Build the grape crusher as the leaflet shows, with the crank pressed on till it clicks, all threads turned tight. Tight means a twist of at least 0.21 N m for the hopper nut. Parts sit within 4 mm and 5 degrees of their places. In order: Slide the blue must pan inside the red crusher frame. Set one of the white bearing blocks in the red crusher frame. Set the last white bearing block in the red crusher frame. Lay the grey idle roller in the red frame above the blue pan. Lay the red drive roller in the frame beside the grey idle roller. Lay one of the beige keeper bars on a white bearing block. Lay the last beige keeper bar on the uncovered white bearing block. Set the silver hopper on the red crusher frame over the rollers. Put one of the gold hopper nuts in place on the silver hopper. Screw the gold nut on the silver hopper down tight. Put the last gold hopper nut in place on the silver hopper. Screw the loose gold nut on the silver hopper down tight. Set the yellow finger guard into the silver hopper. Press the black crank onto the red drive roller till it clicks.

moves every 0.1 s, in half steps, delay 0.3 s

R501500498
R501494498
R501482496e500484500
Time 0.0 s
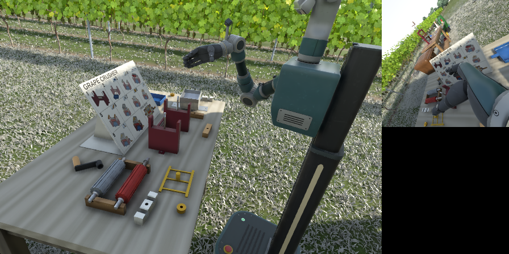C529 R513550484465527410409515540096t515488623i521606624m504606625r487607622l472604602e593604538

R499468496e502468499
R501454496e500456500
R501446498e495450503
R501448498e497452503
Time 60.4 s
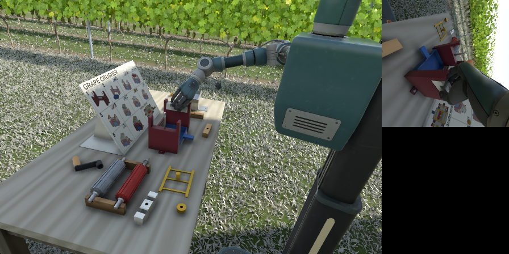C529 R496608488447584508485500401021t513529624i520565625m504565625r487564622l472562609e600540502

hold
R502508498
R502508498502500500500
hold
R502508498500502500500
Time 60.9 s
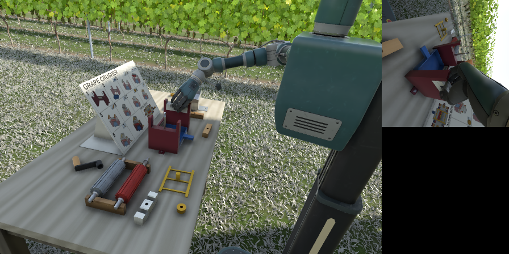C529 R496608488446584508485500401021t512529624i520565625m504565625r487564622l472562609e600541502

R502506498500502500500
R500498498500500500500
hold
hold
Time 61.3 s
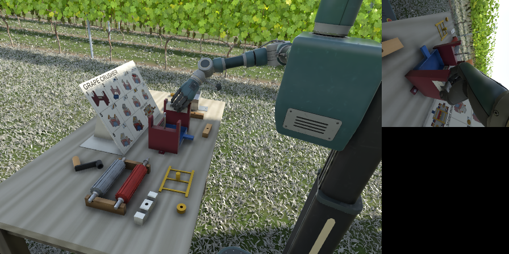C529 R496608488446583509484501401021t512529624i520565625m504565625r487564622l472562609e600541502

hold
hold
R502502498t501517495i500491497m501495498r500497499
Rt500506498i500496499m500498499r500499500
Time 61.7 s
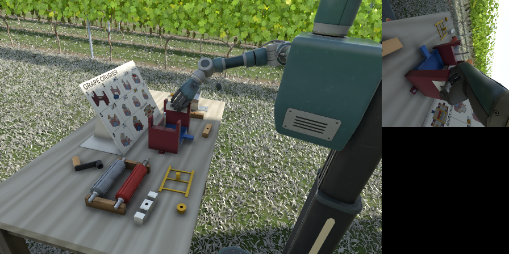C529 R496608488446584509484501401022t512528624i520565625m504565625r487565622l472562609e600541502

Rt500499500i500501500m500501500r500501500
R502500498t500499500i500501500r500501500l500502500
R502498498t500499500i500502500m500502500r500502500l500503500
R502492498t500498500i500502500m500502500r500503500l500503500
R507468494t501495500i500505500m500505500r500506500l500506500
R514440491t502491500i500509500m500509500r500511500l500513500
R523420481502494500500i500507500l500512500
R530422465502488500500t502495500r500505499
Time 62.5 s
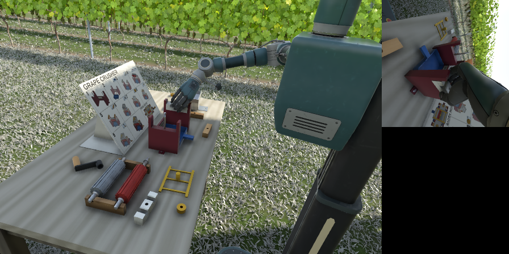C529 R496605488446584509484500401029t512525624i520569625m504569625r487569622l472566609e601540502

R533456434502480500500
R536498409502470498500
R536522397504466497500e496498501
R533526395504464497500
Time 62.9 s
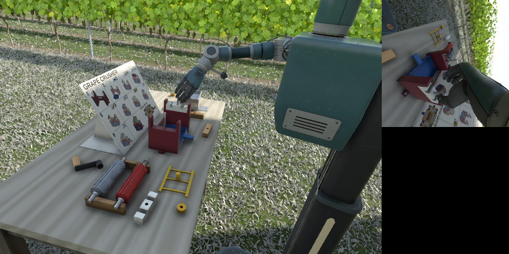C529 R502592480445583506492502400044t515517624i521576625m504576625r487577621l472578609e607535502

R529526394502464498500
R527528392500464498500
R520528392499462496500
R512526391497462496500
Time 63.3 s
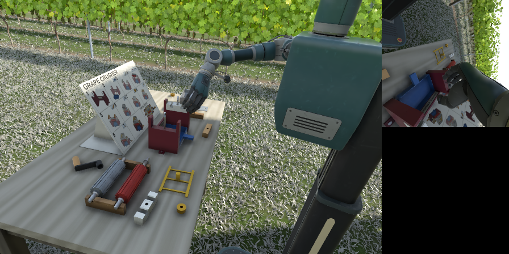C529 R509597458447584494518504402044t515517624i521576625m504576625r487577621l472578609e605536502

R499526390497462496500e418526497
R489524390497462496500e404528491
R480520392498464498500e394532481
R474520393498464498500e388530472
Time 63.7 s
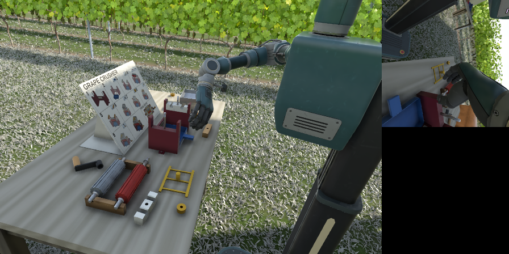C529 R512603435453585479544502410044t515517624i521576625m504576625r487577621l472578609e591542502

R465518393500466498500
R458518394500466498500
R454520397500466498500e382532435
R449522400500466500500e386524426
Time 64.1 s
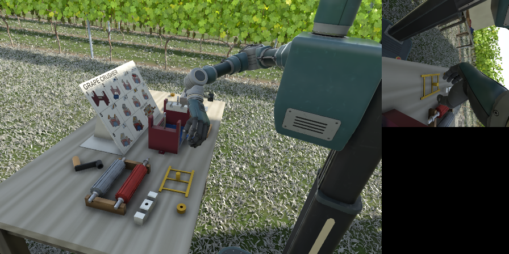C529 R507607412461586466566501425044t515517624i521576625m504576625r487577621l472578609e567548496

R445524403502466500500e390522413
R444524407502466500500e400522402
R447524413500468500500e414520399
R451522422500472500500e428516401
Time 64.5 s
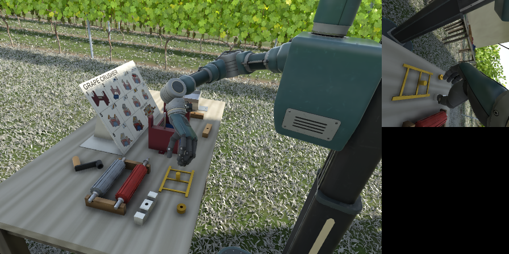C529 R496612391472586458583500445044t515517624i521576625m504576625r487577621l472578609e542554480

R458520435500476500500e442512410
R466514446500480502500
R475512460502486502500
R484508473502490500500
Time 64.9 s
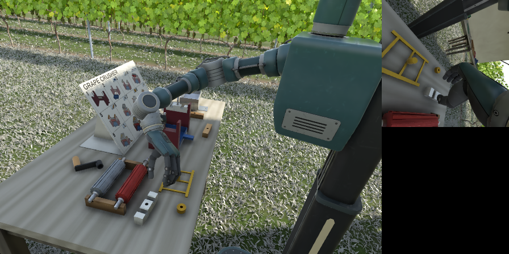C529 R486617374483587453593499464044t515517624i521576625m504576625r487577621l472578609e526557459

R493504485e495510475
hold
hold
hold
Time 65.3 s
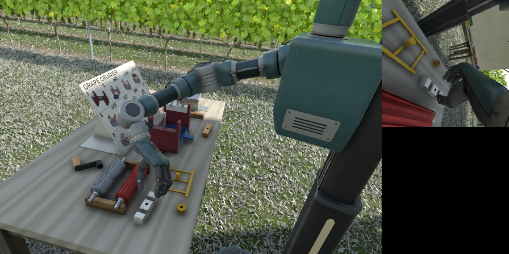C529 R482619368487587453596499472044t515517624i521576625m504576625r487577621l472578609e521559449

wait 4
R502500500
hold
hold
R502500500
hold
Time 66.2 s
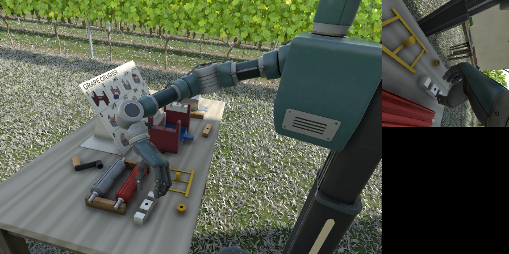C529 R482619368486587453596500471044t515517624i521576625m504576625r487577621l472578609e521559449

R500512498
R499530494500498502500
R496544491e507536474
R498546488e508540472
R498542492
R499532494
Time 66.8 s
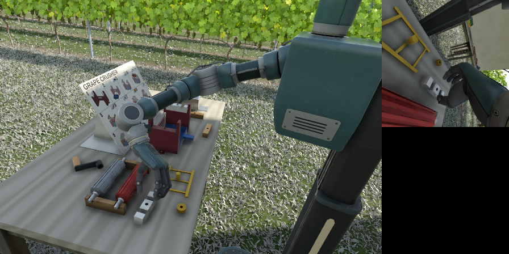C529 R482623368486587453596500472044t515517624i521576625m504576625r487577621l472578609e522563446

R501522496
hold
hold
hold
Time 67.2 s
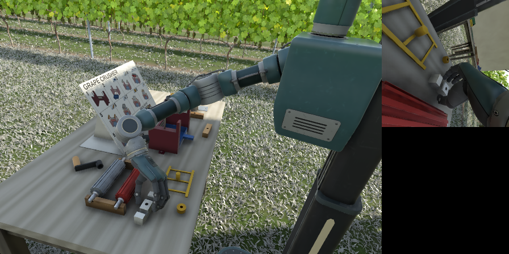C529 R481631366486587453596500472044t515517624i521576625m504576625r487577621l472578609e523568442

Rt500506500i500495500m500495500r500495500l500494500
Rt500511500i500489500m500489500r500489500l500489500
Rt500511500i500489500m500488500r500488500l500488500
Rt500510500i500489500m500488500r500488500l500490500
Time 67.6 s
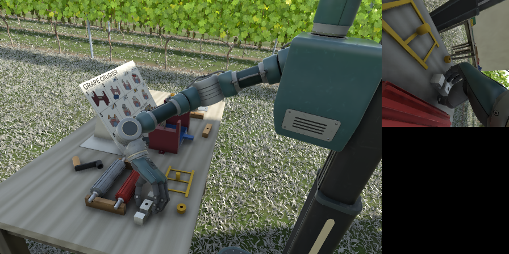C529 R481632366486587453596500472042t515518624i521575625m504575625r487576621l472577609e523568442

Rt500508500i500495500m500495500r500495500
Rt501503499i500499499m500500499r500496500
Rt501512496i500495498m501499498r501498500
Rt502521493i500491497m501496498r501497499
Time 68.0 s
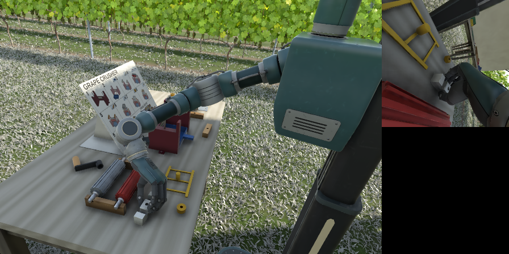C529 R481631366486587453596500472023t515526625i521564626m504563626r487563622l472563609e523568442

Rt501521493i500489497m500495498r501497499
Rt501521493i500487496m500493498r500496499l501498500
hold
hold
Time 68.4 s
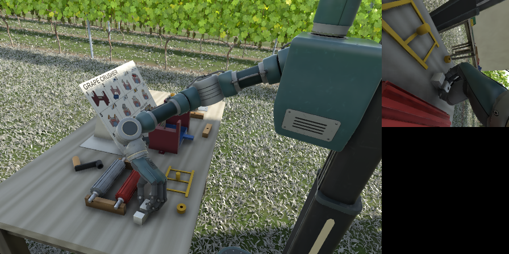C529 R481632366486587453596500472021t516529624i521565625m504564625r488563622l472562609e523568442

Rl500499500
R501486504500502500500
R502460510500506500500
R503444526500514500500
R507446545500526500500
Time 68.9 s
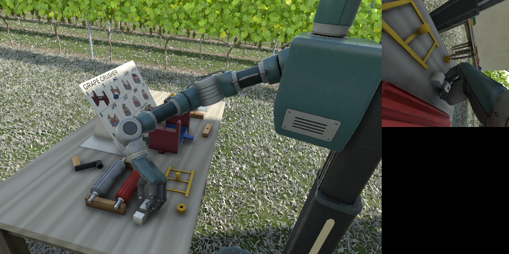C529 R481631366486587453596500472021t516529624i521565625m504564625r487562622l473560609e523567443

R508454560500536500500e537482588
R507458564498538500500e543480589
R509458563498538500500
R509460563500538500500
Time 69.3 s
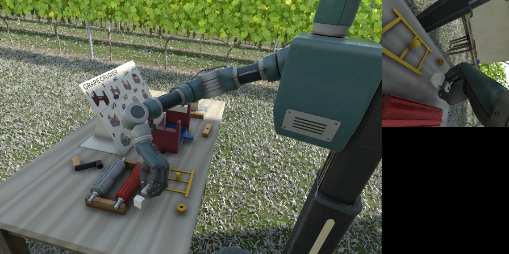C529 R482620375478587456589501455021t516529624i521565625m504564625r487562622l473560609e528564458

R507460564500538500500
R507460562500538500500t499521493r501496498
R509462563500538500500e555472560
R507460564500538500500
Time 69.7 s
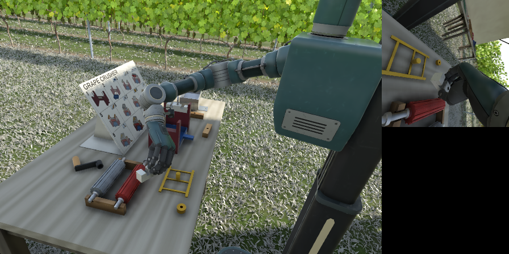C529 R483611389466587463573500432021t516529624i521565625m504564625r487562622l473560609e539560475

R507460564500538500500
R507460564500538498500
R507460564500538500500
R507460564500538500500
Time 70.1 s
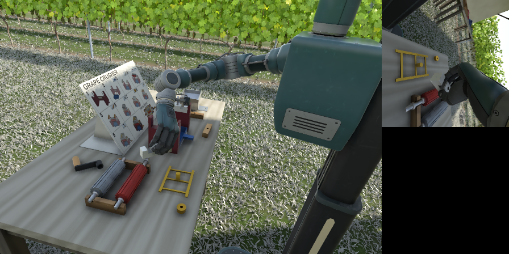C529 R484603404457586474551500414021t516529624i521564625m504564625r488562621l473560609e552554487

R507460562500538500500e558466535
R507460562500538500500e555464529
R507460564502538500500e556468525
R507460564502536500500e555470521
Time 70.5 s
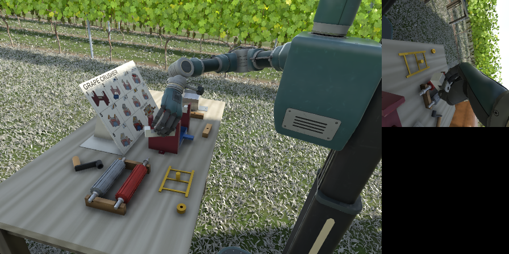C529 R485595419452587487525499403021t516529624i521564625m504564625r488562621l473560609e565548496

R504462560500536500500e553474518
R505466554500534500500e548474515
R504474546500528500500
R504486538500524500500
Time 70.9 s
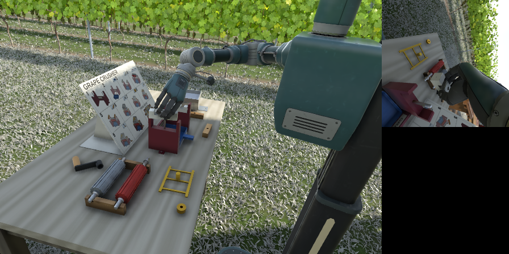C529 R486586433450587501498500400021t516529624i521564625m504564625r488562621l473560609e577541500

R503500524500516500500
R502516510t498521493i499487496r500497499
R502520500502502500500
hold
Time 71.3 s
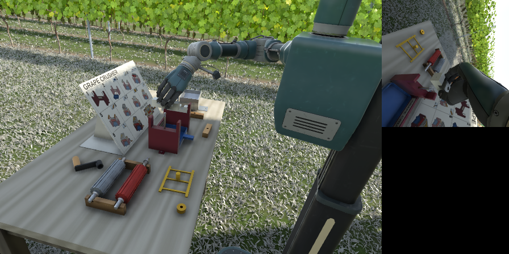C529 R487583442451587509480499402021t516529624i521564625m504564625r488562621l473560609e583538502

R501502496
hold
hold
hold
